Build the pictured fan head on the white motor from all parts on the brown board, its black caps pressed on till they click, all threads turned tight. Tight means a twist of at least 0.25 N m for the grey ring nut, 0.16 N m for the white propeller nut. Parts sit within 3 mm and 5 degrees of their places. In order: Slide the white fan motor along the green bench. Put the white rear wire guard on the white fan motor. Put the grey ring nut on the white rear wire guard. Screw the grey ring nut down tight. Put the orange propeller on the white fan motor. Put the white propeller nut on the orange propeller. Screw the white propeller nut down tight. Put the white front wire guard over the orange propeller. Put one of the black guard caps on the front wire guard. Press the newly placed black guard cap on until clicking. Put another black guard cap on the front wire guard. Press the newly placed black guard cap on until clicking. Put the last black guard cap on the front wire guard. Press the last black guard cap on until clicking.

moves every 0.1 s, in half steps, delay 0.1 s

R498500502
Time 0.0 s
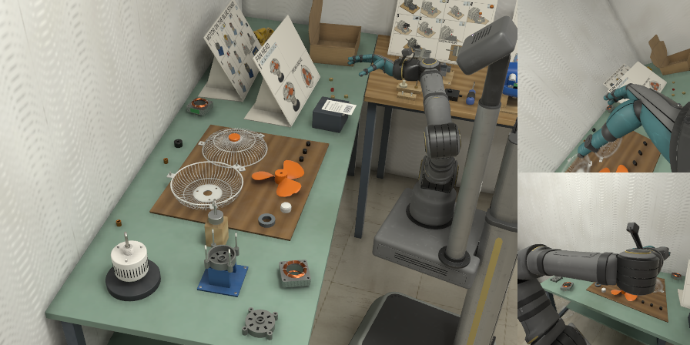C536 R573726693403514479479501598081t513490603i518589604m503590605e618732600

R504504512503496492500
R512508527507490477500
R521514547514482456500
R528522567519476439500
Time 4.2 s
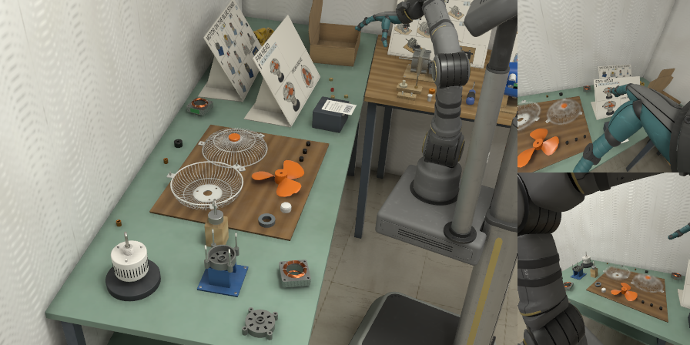C536 R585712714446580472451497587081t511469590i517609593m503610592e625696630

Ri501503496
Ri501503496
Ri500503496
Ri500502497 B500502501
Ri500502497 B501509503
Ri500502497 B503518506
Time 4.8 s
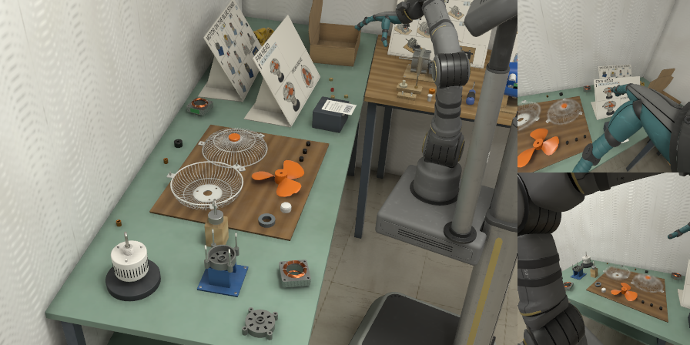C536 R584712714446579472450497587081t513469589i518610592m503611591e624696629

Ri500502497 B504528510
R493498497i500502497 B505536513
Ri500502497 B506544516
Ri501503496 B506552519
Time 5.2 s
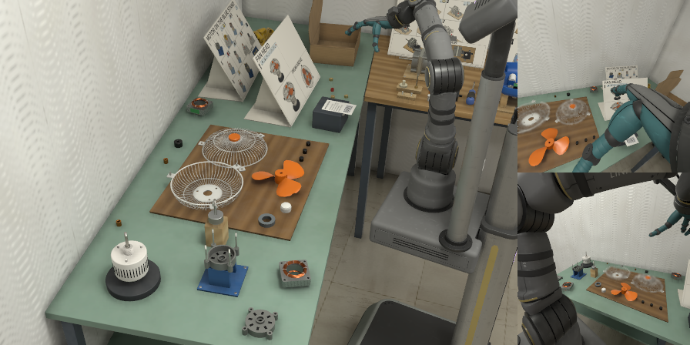C536 R572712700447579470447497585081t513469589i517610592m503611591e616696617

Ri501503496 B507559522
Ri501503496 B508564523
Ri500502497 B508568524
Ri500502497 B508571526
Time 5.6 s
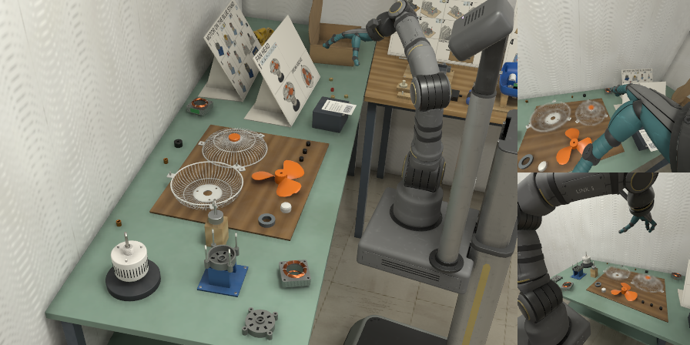C536 R553712674449579467442497581081t513469589i518611592m503611591e601696594

Ri500502497 B509573527
Ri500502497 B509574527
Ri500502497 B509573526
Ri500502497 B508571526
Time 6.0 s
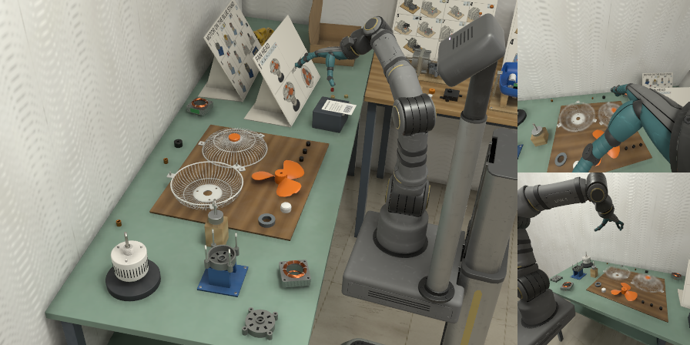C536 R532712642452580463436497577081t513469589i518610592m503611591e587696567

Ri500502497 B508568525
Ri500502497 B508564523
Ri500503496 B508558521
Ri500503496 B507551519
